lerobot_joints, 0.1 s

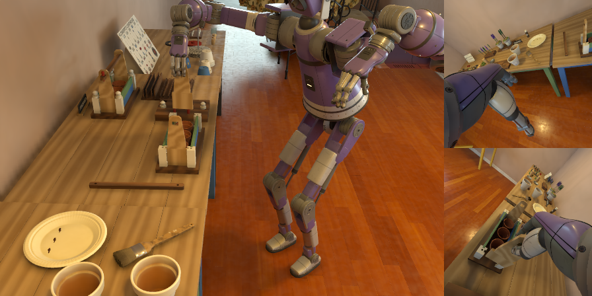R joints 121 70 -82 107 104 -65 -16, 493 -238 1064, 1 -1 -100, 61 79 0, 2, tips 16 41 124, 22 58 124, 4 58 123, -12 68 122. L joints 91 112 -33 115 107 -79 12, 343 442 1192, 0 0 -100, -100 0 0, 96, tips 15 12 123, 21 -106 124, 4 -106 125, -13 -107 122. Torso joints 424. Base. Camera 1213 1106 1663, -48 -70 -53, -83 55 1
{"right_j1.pos": 121.4, "right_j2.pos": 70.5, "right_j3.pos": -82.4, "right_j4.pos": 107.4, "right_j5.pos": 104.1, "right_j6.pos": -65.4, "right_j7.pos": -15.9, "right_grip.pos": 3, "right_thumb_x.pos": 16.0, "right_thumb_y.pos": 40.9, "right_thumb_z.pos": 124.1, "right_index_x.pos": 22.1, "right_index_y.pos": 58.5, "right_index_z.pos": 124.1, "right_middle_x.pos": 4.4, "right_middle_y.pos": 58.3, "right_middle_z.pos": 123.0, "right_ring_x.pos": -12.5, "right_ring_y.pos": 67.6, "right_ring_z.pos": 121.8, "left_j1.pos": 91.2, "left_j2.pos": 112.2, "left_j3.pos": -32.8, "left_j4.pos": 114.7, "left_j5.pos": 106.7, "left_j6.pos": -79.2, "left_j7.pos": 11.8, "left_grip.pos": 100, "left_thumb_x.pos": 15.1, "left_thumb_y.pos": 12.0, "left_thumb_z.pos": 123.1, "left_index_x.pos": 21.1, "left_index_y.pos": -105.7, "left_index_z.pos": 124.2, "left_middle_x.pos": 4.0, "left_middle_y.pos": -106.2, "left_middle_z.pos": 125.3, "left_ring_x.pos": -12.5, "left_ring_y.pos": -106.9, "left_ring_z.pos": 121.5, "t1.pos": 423.9, "forward.pos": 0.0, "left.pos": 0.0, "turn_left.pos": 0.0}

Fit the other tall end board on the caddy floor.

{"right_j1.pos": 119.6, "right_j2.pos": 68.0, "right_j3.pos": -82.2, "right_j4.pos": 107.3, "right_j5.pos": 104.2, "right_j6.pos": -63.7, "right_j7.pos": -17.2, "right_grip.pos": 0, "right_thumb_x.pos": 16.3, "right_thumb_y.pos": 61.3, "right_thumb_z.pos": 115.3, "right_index_x.pos": 21.2, "right_index_y.pos": 49.8, "right_index_z.pos": 120.8, "right_middle_x.pos": 4.3, "right_middle_y.pos": 51.4, "right_middle_z.pos": 120.1, "right_ring_x.pos": -12.5, "right_ring_y.pos": 68.2, "right_ring_z.pos": 122.1, "left_j1.pos": 91.3, "left_j2.pos": 112.3, "left_j3.pos": -32.9, "left_j4.pos": 114.7, "left_j5.pos": 106.7, "left_j6.pos": -79.1, "left_j7.pos": 11.8, "left_grip.pos": 100, "left_thumb_x.pos": 15.1, "left_thumb_y.pos": 12.0, "left_thumb_z.pos": 123.1, "left_index_x.pos": 21.1, "left_index_y.pos": -105.7, "left_index_z.pos": 124.2, "left_middle_x.pos": 4.0, "left_middle_y.pos": -106.2, "left_middle_z.pos": 125.3, "left_ring_x.pos": -12.5, "left_ring_y.pos": -106.9, "left_ring_z.pos": 121.5, "t1.pos": 424.3, "forward.pos": 0.1, "left.pos": 0.0, "turn_left.pos": 0.0}
